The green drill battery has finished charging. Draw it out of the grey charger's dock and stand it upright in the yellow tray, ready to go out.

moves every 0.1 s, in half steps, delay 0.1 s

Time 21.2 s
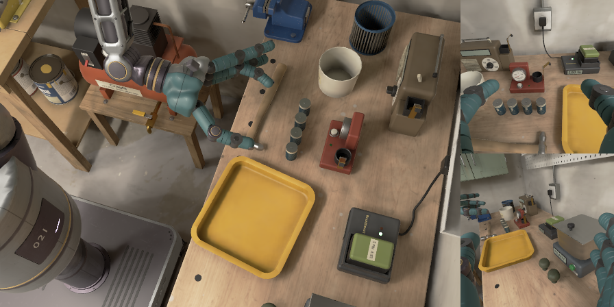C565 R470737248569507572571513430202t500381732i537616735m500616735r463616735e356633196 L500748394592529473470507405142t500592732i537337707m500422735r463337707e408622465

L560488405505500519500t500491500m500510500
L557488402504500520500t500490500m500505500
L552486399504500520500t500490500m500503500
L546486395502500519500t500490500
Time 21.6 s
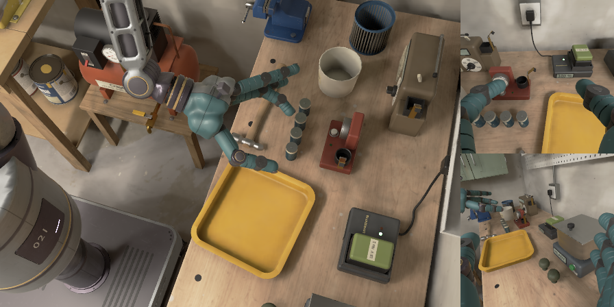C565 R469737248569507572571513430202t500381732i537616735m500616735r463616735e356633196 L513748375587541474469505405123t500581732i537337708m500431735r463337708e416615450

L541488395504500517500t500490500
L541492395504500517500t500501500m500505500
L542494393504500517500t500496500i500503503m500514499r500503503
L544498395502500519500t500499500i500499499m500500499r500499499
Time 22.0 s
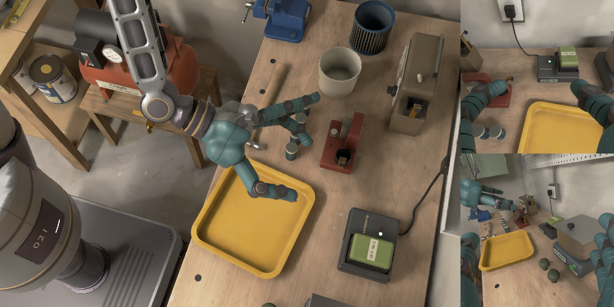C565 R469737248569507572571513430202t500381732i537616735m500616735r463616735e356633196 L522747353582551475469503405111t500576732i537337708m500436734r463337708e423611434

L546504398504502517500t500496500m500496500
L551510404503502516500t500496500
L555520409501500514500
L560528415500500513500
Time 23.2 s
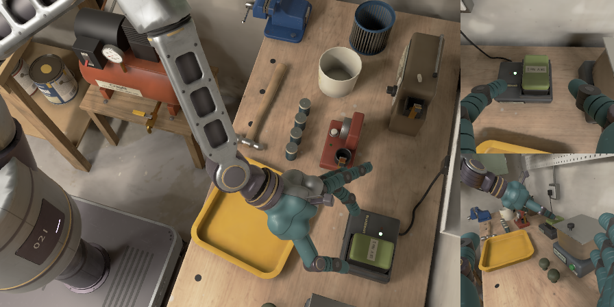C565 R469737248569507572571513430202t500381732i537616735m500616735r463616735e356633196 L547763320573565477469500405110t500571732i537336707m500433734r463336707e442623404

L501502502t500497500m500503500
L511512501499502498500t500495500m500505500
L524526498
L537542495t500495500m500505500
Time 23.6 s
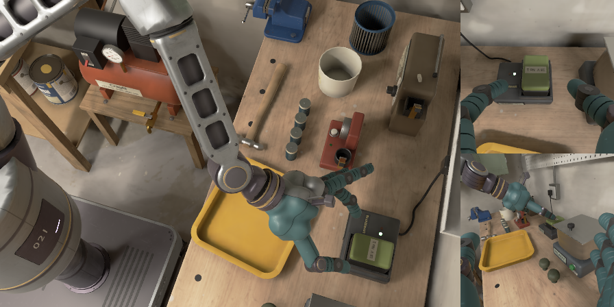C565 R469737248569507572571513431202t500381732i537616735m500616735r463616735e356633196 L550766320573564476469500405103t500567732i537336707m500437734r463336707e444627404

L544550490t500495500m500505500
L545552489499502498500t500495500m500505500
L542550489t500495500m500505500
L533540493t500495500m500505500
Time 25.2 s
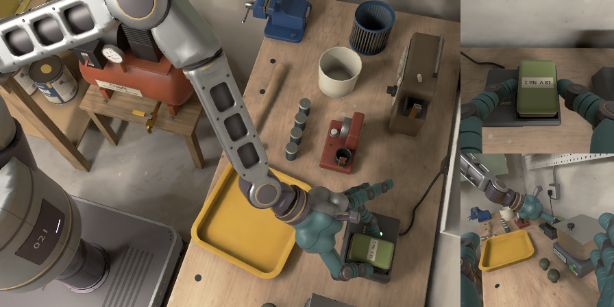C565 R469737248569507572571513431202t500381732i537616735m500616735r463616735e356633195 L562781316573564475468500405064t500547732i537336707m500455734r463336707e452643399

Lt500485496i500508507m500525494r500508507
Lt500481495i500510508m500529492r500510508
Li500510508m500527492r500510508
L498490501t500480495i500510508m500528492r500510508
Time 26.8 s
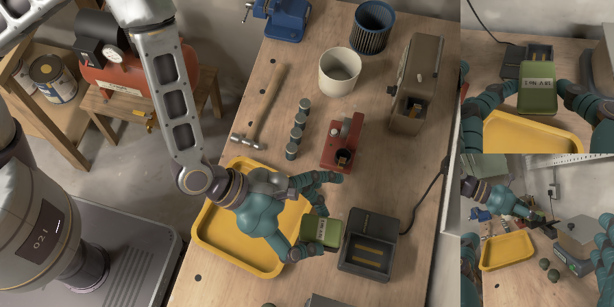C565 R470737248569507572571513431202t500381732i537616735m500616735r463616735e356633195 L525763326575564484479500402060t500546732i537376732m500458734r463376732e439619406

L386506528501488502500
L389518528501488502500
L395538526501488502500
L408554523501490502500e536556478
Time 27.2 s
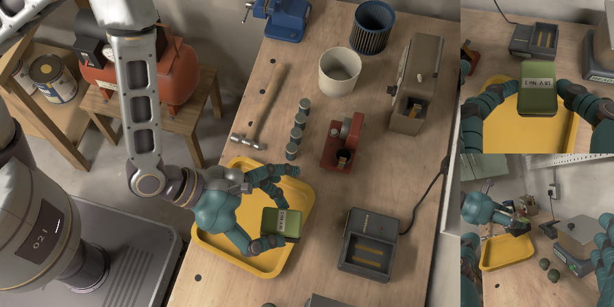C565 R469737248569507572571513431202t500381732i537616735m500616735r463616735e356633195 L501768332577564490488499401060t500546732i537376732m500458734r463376732e440619404

L428562520501492502500
L446558516
L462548510
L475532507
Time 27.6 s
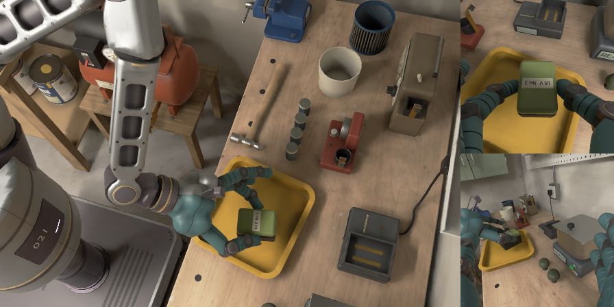C565 R470737248569507572571513431202t500381732i537616735m500616735r463616735e356633195 L491779334577564492491499400060t500546732i537376732m500458734r463376732e447631401

L488512504
L494500502
hold
hold
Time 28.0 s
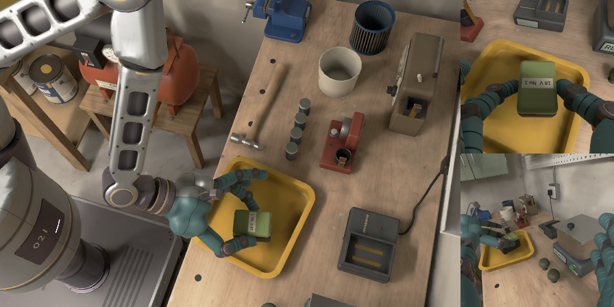C565 R469737248569507572571513431202t500381732i537616735m500616735r463616735e356633195 L490781334576564493491500400060t500546732i537376732m500458734r463376732e448634400

L498496501
L498502501
L497506503
L498508504
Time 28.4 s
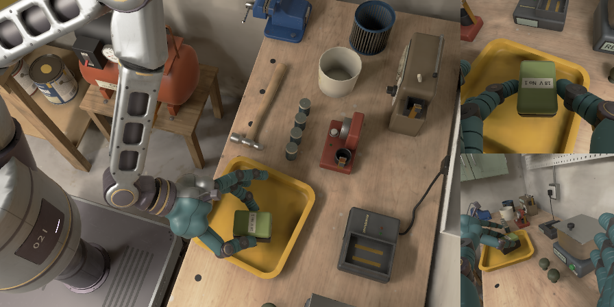C565 R469737248569507572571513431202t500381732i537616735m500616735r463616735e356633195 L490782334576564493491500400060t500546732i537376732m500458734r463376732e448634400

L498506504
L497506503
L497506503
L498506501
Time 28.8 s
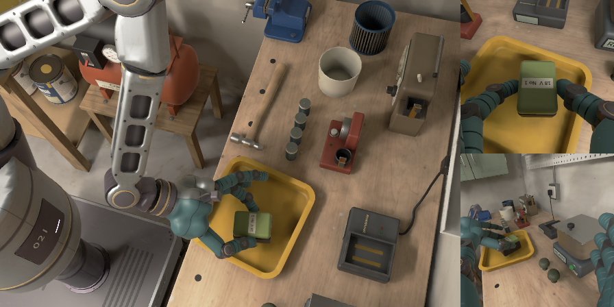C565 R469737248569507572571513431202t500381732i537616735m500616735r463616735e356633195 L490784334576564493491500400060t500546732i537376732m500458734r463376732e449637400

L500506503
L498506501
L497508503
L497508503
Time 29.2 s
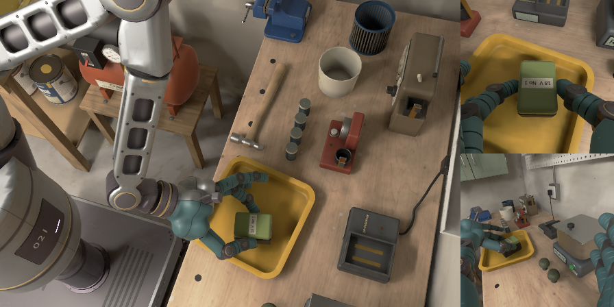C565 R469737248569507572571513431202t500381732i537616735m500616735r463616735e356633195 L490787334576564493491500400060t500546732i537376732m500458734r463376732e451639399

L497506503
L498506501
L498506501
L497506503
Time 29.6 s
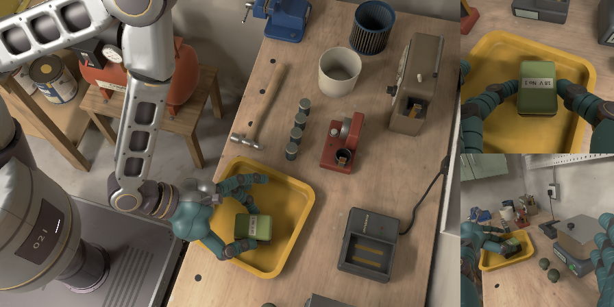C565 R469737248569507572571513431202t500381732i537616735m500616735r463616735e356633195 L490789334576564493491500400060t500546732i537376732m500458734r463376732e451642399

L497506503
L497494503
hold
hold
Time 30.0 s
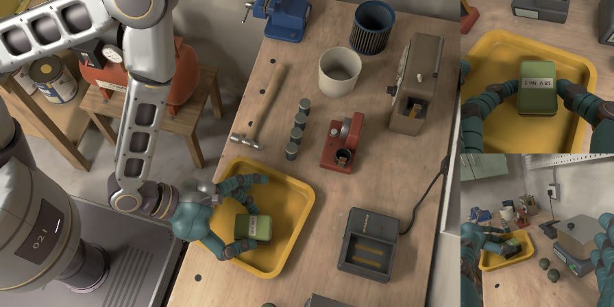C565 R469737248569507572571513431202t500381732i537616735m500616735r463616735e356633195 L490789334576564493491500400060t500546732i537376732m500458734r463376732e451641399

hold
hold
hold
L498498501t500488497m500519495
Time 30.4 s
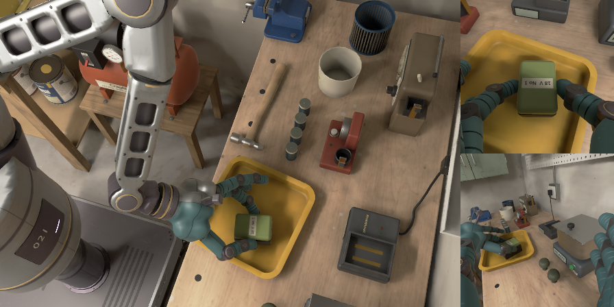C565 R469737248569507572571513431202t500381732i537616735m500616735r463616735e356633195 L490789334576564493491500400060t500546732i537376732m500458734r463376732e451642399

Lt500497499m500505499
Lt500501500m500499500
Lt500501500m500498500
L498496504t500501500m500498500
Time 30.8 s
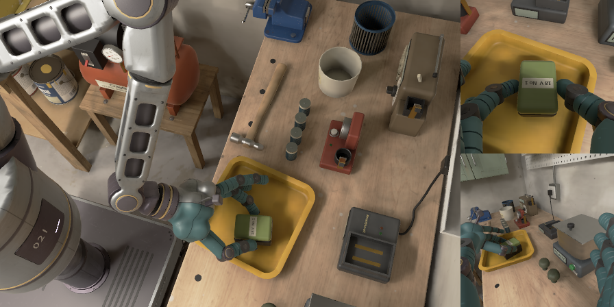C565 R469737248569507572571513431202t500381732i537616735m500616735r463616735e356633195 L490789334576564493491500400064t500548732i537376732m500456734r463376732e452642399

L498494504t500502500m500498500
L500484503t500506500i500488495m500493500r500488495
L500474503t500513500i500474486m500488500r500474486
L503456503t500517500i500474485m500484500r500474485
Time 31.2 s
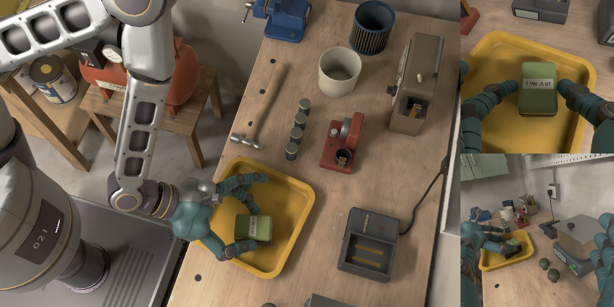C565 R469737248569507572571513431202t500381732i537616735m500616735r463616735e356633195 L490787334576564493491500400076t500553732i537365727m500449735r463365727e451639399

L505440509t500518500i500479486m500483500r500479486
L510424522501500504500t500512500i500484487r500484487
L517418537501500507500i500488490r500488490
L525418557500500513500i500492493r500492493
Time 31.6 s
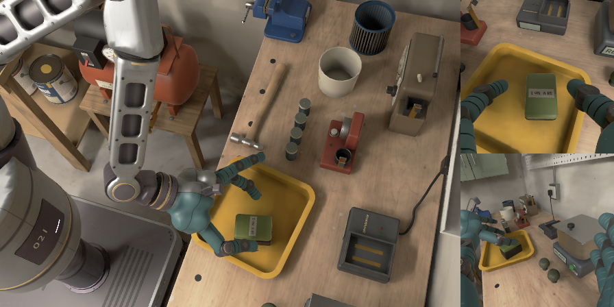C565 R469737248569507572571513431202t500381732i537616735m500616735r463616735e356633195 L493773338575566493491500400108t500570732i537341710m500433735r463341710e442623405

L528424570501500517500
L528434570501500517500
L525442562501500514500i500499499r500499499
L519454549502500512500
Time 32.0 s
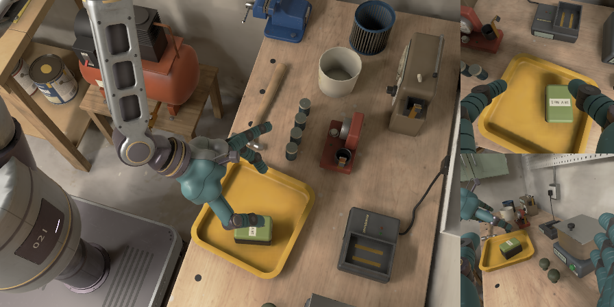C565 R469737248569507572571513431202t500381732i537616735m500616735r463616735e356633195 L498761351567574494491500400109t500570732i537337707m500433734r463337707e424603416

L513464536502500509500
L506478521i500499500r500499500
L502490509
hold
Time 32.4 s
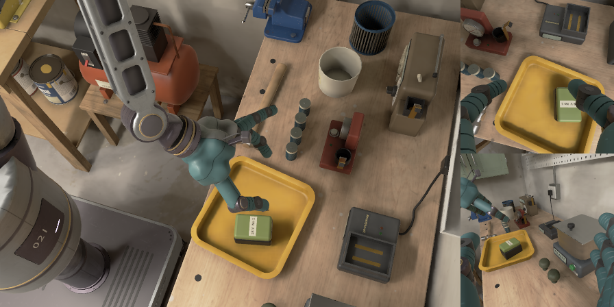C565 R469737248569507572571513431202t500381732i537616735m500616735r463616735e356633195 L500756356564577494490500400109t500570732i537335706m500433734r463335706e417597418

hold
hold
hold
hold
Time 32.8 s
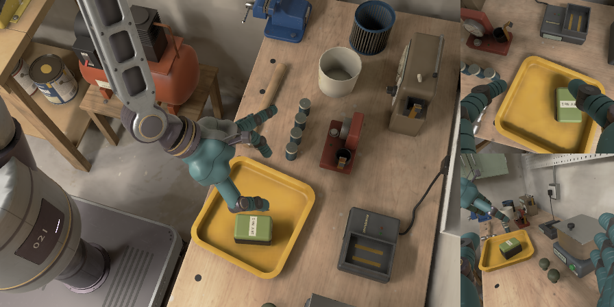C565 R469737248569507572571513431202t500381732i537616735m500616735r463616735e356633195 L500756356564576494491500400109t500570732i537335706m500433734r463335706e417597418

L498500501
hold
hold
hold
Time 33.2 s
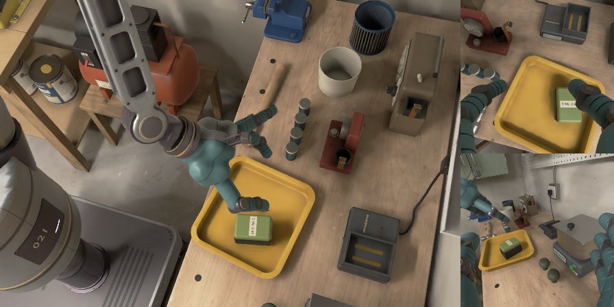C565 R469737248569507572571513431202t500381732i537616735m500616735r463616735e356633195 L500757356564576494491500400109t500570732i537335706m500433734r463336706e418597418

hold
hold
hold
hold
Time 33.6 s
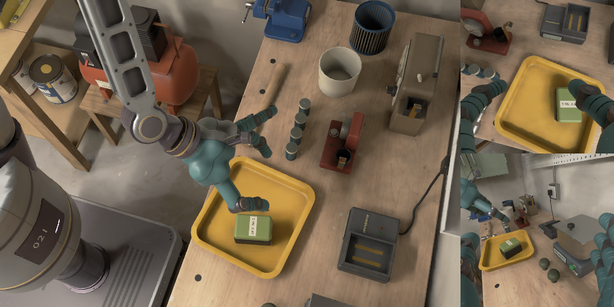C565 R469737248569507572571513431202t500381732i537616735m500616735r463616735e356633195 L500757356564576494491500400109t500570732i537335706m500433734r463336706e418597418

hold
hold
hold
hold
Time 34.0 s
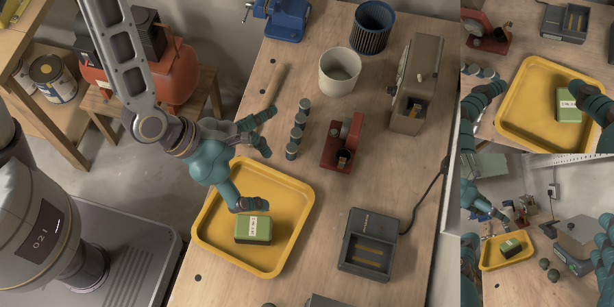C565 R469737248569507572571513431202t500381732i537616735m500616735r463616735e356633195 L500757356564576494491500400109t500570732i537335706m500433734r463336706e418597418

hold
hold
hold
hold
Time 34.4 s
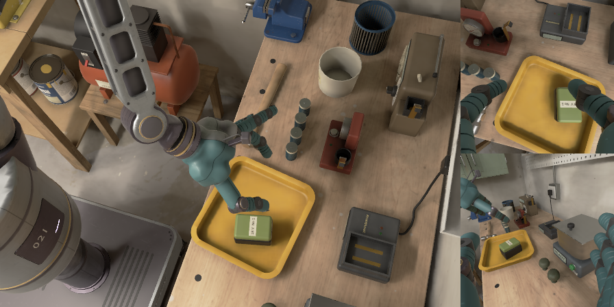C565 R469737248569507572571513431202t500381732i537616735m500616735r463616735e356633195 L500757356564576494491500400109t500570732i537335706m500433734r463336706e418597418

done
